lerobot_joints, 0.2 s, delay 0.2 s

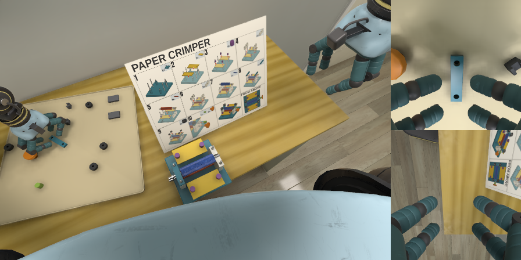R joints 101 91 -76 130 106 -109 28, 323 -342 306, 0 0 -100, 97 24 0, 40, tips 19 -28 131, 19 28 131, -19 28 131, -19 -28 132. L joints 94 64 -123 90 -88 60 -15, 465 386 33, 0 0 -100, 76 -65 0, 25, tips 19 21 109, 19 -21 109, -19 -21 109, -19 21 109. Torso joints 763. Base. Head -13 63. Camera 114 -14 602, 44 -10 -89, -22 -98 0
{"right_j1.pos": 100.5, "right_j2.pos": 91.4, "right_j3.pos": -75.8, "right_j4.pos": 130.5, "right_j5.pos": 106.2, "right_j6.pos": -108.8, "right_j7.pos": 27.8, "right_grip.pos": 36, "right_thumb_x.pos": 18.6, "right_thumb_y.pos": -28.2, "right_thumb_z.pos": 131.1, "right_index_x.pos": 18.6, "right_index_y.pos": 27.8, "right_index_z.pos": 131.1, "right_middle_x.pos": -18.6, "right_middle_y.pos": 27.8, "right_middle_z.pos": 131.4, "right_ring_x.pos": -18.6, "right_ring_y.pos": -28.4, "right_ring_z.pos": 131.6, "left_j1.pos": 93.8, "left_j2.pos": 63.9, "left_j3.pos": -123.4, "left_j4.pos": 89.8, "left_j5.pos": -88.0, "left_j6.pos": 60.1, "left_j7.pos": -15.3, "left_grip.pos": 23, "left_thumb_x.pos": 18.6, "left_thumb_y.pos": 20.7, "left_thumb_z.pos": 108.9, "left_index_x.pos": 18.6, "left_index_y.pos": -20.9, "left_index_z.pos": 109.0, "left_middle_x.pos": -18.6, "left_middle_y.pos": -20.7, "left_middle_z.pos": 109.2, "left_ring_x.pos": -18.6, "left_ring_y.pos": 20.7, "left_ring_z.pos": 109.2, "t1.pos": 762.6, "forward.pos": 0.0, "left.pos": 0.0, "turn_left.pos": 0.0, "pan.pos": -12.6, "tilt.pos": 63.1}

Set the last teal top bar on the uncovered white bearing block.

{"right_j1.pos": 100.5, "right_j2.pos": 91.3, "right_j3.pos": -75.8, "right_j4.pos": 130.5, "right_j5.pos": 106.2, "right_j6.pos": -108.8, "right_j7.pos": 27.8, "right_grip.pos": 35, "right_thumb_x.pos": 18.6, "right_thumb_y.pos": -28.2, "right_thumb_z.pos": 131.0, "right_index_x.pos": 18.6, "right_index_y.pos": 27.9, "right_index_z.pos": 131.0, "right_middle_x.pos": -18.6, "right_middle_y.pos": 27.9, "right_middle_z.pos": 131.3, "right_ring_x.pos": -18.6, "right_ring_y.pos": -28.5, "right_ring_z.pos": 131.6, "left_j1.pos": 93.7, "left_j2.pos": 63.7, "left_j3.pos": -123.4, "left_j4.pos": 90.0, "left_j5.pos": -88.1, "left_j6.pos": 60.0, "left_j7.pos": -14.8, "left_grip.pos": 23, "left_thumb_x.pos": 18.6, "left_thumb_y.pos": 20.8, "left_thumb_z.pos": 108.9, "left_index_x.pos": 18.6, "left_index_y.pos": -21.0, "left_index_z.pos": 108.9, "left_middle_x.pos": -18.6, "left_middle_y.pos": -20.8, "left_middle_z.pos": 109.1, "left_ring_x.pos": -18.6, "left_ring_y.pos": 20.8, "left_ring_z.pos": 109.1, "t1.pos": 762.6, "forward.pos": 0.1, "left.pos": -0.1, "turn_left.pos": 0.0, "pan.pos": -12.6, "tilt.pos": 63.1}
